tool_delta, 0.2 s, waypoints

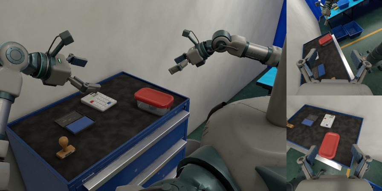R 117 457 997, -78 58 25, 31 0 95, 96. L -149 327 662, 70 46 55, 44 33 -84, 96. Base. Camera 1621, -1 51 86, 100 1 0

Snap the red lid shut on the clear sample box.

R506504482500501500500 L500500500 B500500500
